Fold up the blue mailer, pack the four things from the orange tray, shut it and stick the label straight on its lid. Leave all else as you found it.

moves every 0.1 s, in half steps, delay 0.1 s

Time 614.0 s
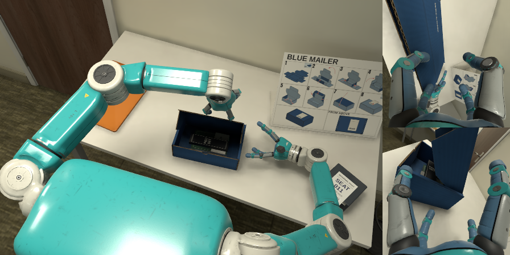C555 R560756413413517546548517586126t500422621i594500609m500578621r466500625e596728318 L527708417514589543451468581080t500547623i546500623m500453623r454500623e448664398

Rr518500496
Rr518500494
Rr517500493
Rr517500492
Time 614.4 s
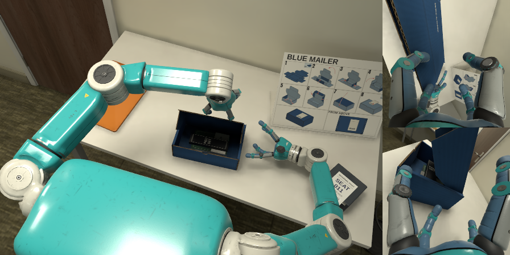C555 R560756413413517546548517586126t500422621i594500609m500578621r484500620e596728318 L527708417514589543451468581080t500547623i546500623m500453623r454500623e448664398

Rr516500491
R496498500501498502500r515500490
R475502512501486508500r514500489 L501498497
R452504526503474512500r513500488 L501500497500498500500
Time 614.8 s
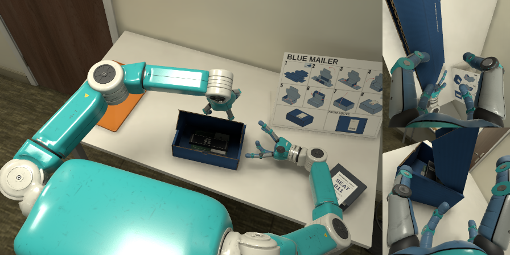C555 R557756414409514539541518589126t500422621i594500609m500578621r503500607e594729322 L527708417514589543451468581080t500547623i546500623m500453623r454500623e448664398

R444504527504476511500r512500487 L501502497500496500500
R449504518503484507500r510500487 L501502497
R460504512501492504500r509500486 L502500495500496500500
R471506507r506500488 L502500495
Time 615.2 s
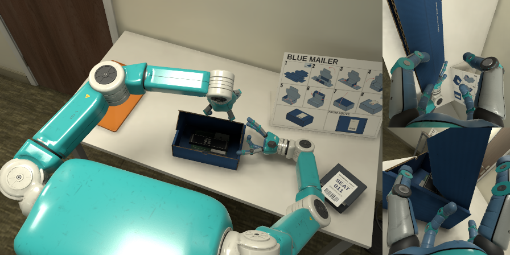C555 R548757418405509530531518593126t500422621i594500609m500578621r514500594e585730334 L528708417513589543449468580080t500547623i546500623m500454623r454500623e449665398

R482510503r504500490 L501502497500496500500
R493512499r501500492 L500504496
R499508498t500499499r501500492 L497512482
R499508498t500496498r500500493 L493522471
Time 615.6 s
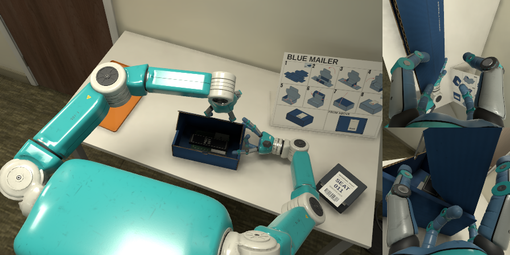C555 R546759419405508530531519593126t500421620i594500609m500578621r518500583e583731335 L527710415512589543448468579080t500547623i546500623m500454623r454500623e450665397

Rt500498499 L490528465
Rt500502501r499500498 L490528465m500499499
Rt500506504r499500500 L490530465
Rt500509505 L490530465
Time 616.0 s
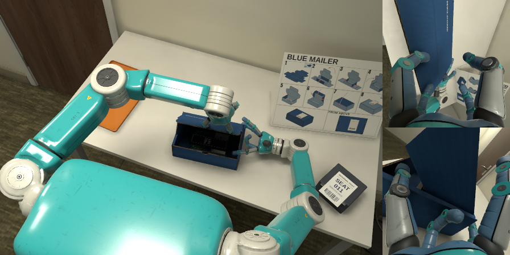C555 R546759419405508530531519593126t500420620i594500609m500578621r517500578e583730336 L525717407512589544447468579080t500547623i546500623m500454623r454500623e449668399

Rt500511506r500500501 L491532467
Rt500510505 L493536473m500498500e504514500
Rt500506503e502500499 L494540481e504514499
Rt500501500 L497544486500500500500
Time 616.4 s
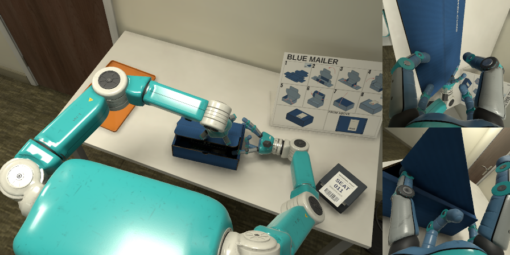C555 R545759418405508529530519593126t500422622i594500609m500578621r517500579e583730336 L524724402512589544447468579079t500547623i545500623m500455622r454500623e449671399

Rt500496497 L500548494i502500501m500497501
Rt500492495 L501548504i503500501
Rt500491494 L503546514
Rt500494496 L506542521i504500501m500497501
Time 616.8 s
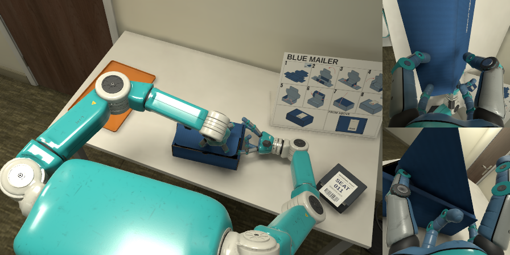C555 R545759419405509530531519593126t500416618i594500609m500578621r517500579e583730336 L524734403511589544448468579081t500547623i545500623m500453623r454500623e449677399

Rt500499499 L509532533
Rt500504502 L512524540m500501500
Rt500509505 L512518547
Rt500513507 L510512548
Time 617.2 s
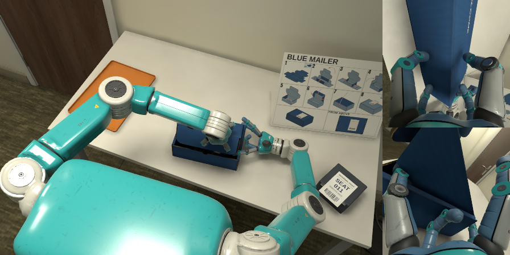C555 R545759419405508530531519593126t500420619i594500609m500578621r517500579e583730336 L527740411511589543448468579082t500547623i549500624m500451623r454500623e450681399

Rt500515508 L504504533m500502500
Rt500515507 L502500516i499500500m500503500
Li498500500
Rt500502501 Lm500504500
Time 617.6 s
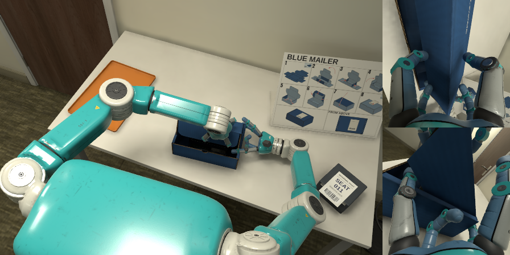C555 R545759418405508529530520593126t500428624i594500609m500579620r517500579e583730336 L527740413512589543448468579082t500547623i549500624m500451623r454500623e450681399

Rt500493497 Li497500499m500504500
Rt500485492m500498501 Lm500505500
Rt500481487 Li497500499
Rt500483487m500499501 L499498503m500505500
Rt500487489m500501500 L496494491
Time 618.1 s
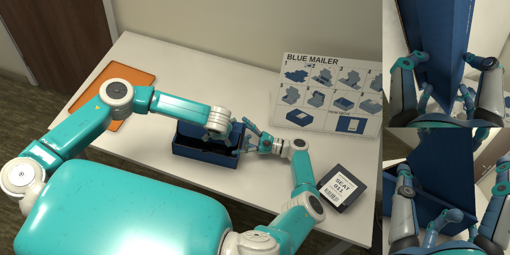C555 R545759419405509530531520593126t500413616i594500609m500577621r517500579e583730336 L527740414512589543448469579082t500547623i547500623m500452623r454500623e450681399

R502502495504498499500t500495495 L494488479m500505500
R508494493502494495500t500508505 L494490485
R512486493501488491500t500524514m500499500 L496494495i500500501
R516486491500482489500 Lt500499500
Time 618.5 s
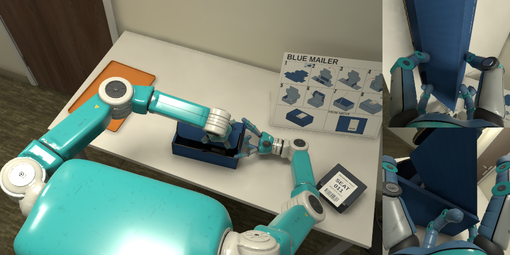C555 R547759418404512526528518594126t500414615i594500609m500579621r517500579e584728337 L526739411512589544448468579081t500548623i546500623m500453623r453500623e450681399

R512494493498480490500t500519510
R507504495499486492500t500506504 L500498500
R503512497t500504502 Lt500498500
Rt500499500 Li500500499
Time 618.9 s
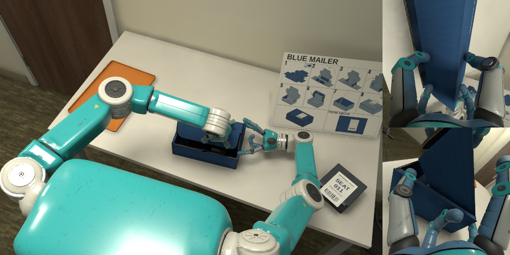C555 R548759417403517516519518597126t500428624i594500609m500578621r517500579e581724344 L526739411512589544448468579081t500547623i546500623m500453623r453500623e450680399

R502512495t500494497
Rt500491496
Rt500488494 Li501500500r501500500
R502508495t500487493 L501500502
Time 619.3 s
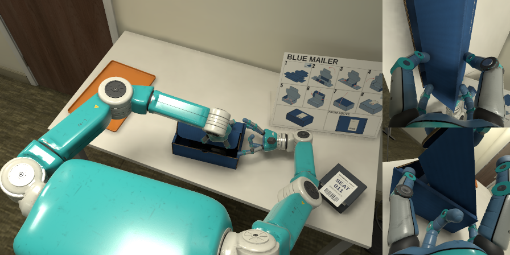C555 R548759417403517516519519596126t500424622i594500609m500578621r517500579e580724344 L526739411512589544448468579080t500547623i546500623m500453623r453500623e450681399

Rt500488492 L501510508t500498501
Rt500492494 L503520514
Rt500498498 L501528508
Rt500506504 L498532501m500504501
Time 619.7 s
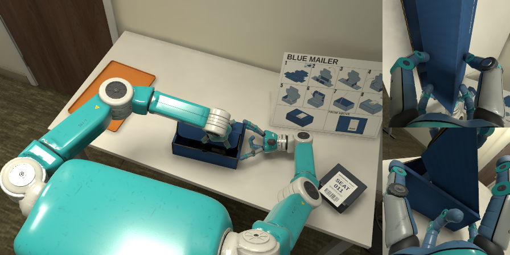C555 R549760417403517516519518597126t500411614i594500609m500578621r517500579e580724344 L527742412512589544448468579079t500546624i547500623m500454623r453500623e450683399

Rt500510506 L497532493t500499500
Rt500510506 L496532489m500504501
Rt500513507 L495530483
R499496503t500515508m500498501 L493524477t500499499
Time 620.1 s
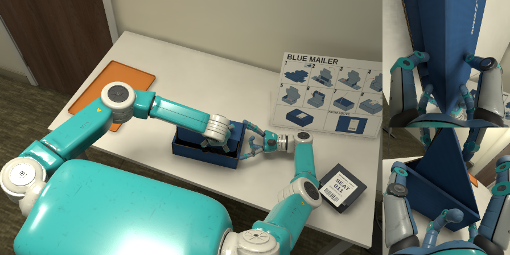C555 R549760417403517516519517597126t500418618i594500609m500579620r517500579e580724344 L526749410512589544448467579080t500547624i547500623m500453624r452500623e450686398

R506486509t500515508 L493516471
R513472512499504498500t500515507m500497502 L492510469m500504499e502500499
R530466505499508492500t500509504m500499501 L492512475t500497500i495500500m500504499r505500500
R550468491496514484500t500494497m500501500 L496518480t500492500i489500500m500508499r512500500
